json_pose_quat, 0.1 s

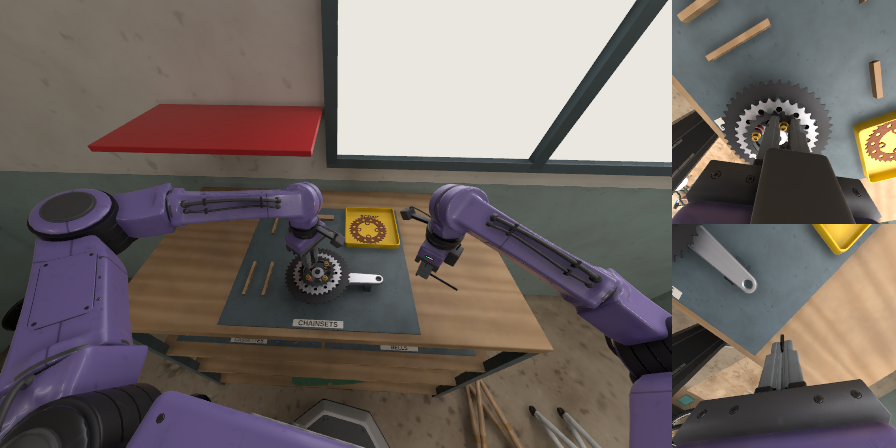R 470 -129 123, 0 0 -100, 89 -45 0, 4. L 463 167 87, 0 0 -100, 90 -43 0, 16. Base. Head 13 46. Camera 129 18 599, 68 15 -72, 22 -98 0
{"right": {"position": [0.470, -0.129, 0.123], "rotation": [0.001, 0.852, 0.523, 0.000], "gripper": 0.004}, "left": {"position": [0.463, 0.167, 0.087], "rotation": [0.001, -0.847, -0.532, 0.000], "gripper": 0.016}, "base": [0.000, 0.000, 0.000], "head": [0.220, 0.800]}

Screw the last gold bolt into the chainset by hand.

{"right": {"position": [0.470, -0.129, 0.124], "gripper": 0.000}, "left": {"position": [0.463, 0.167, 0.088], "rotation": [0.001, -0.830, -0.558, 0.001], "gripper": 0.000}, "head": [0.218, 0.801]}
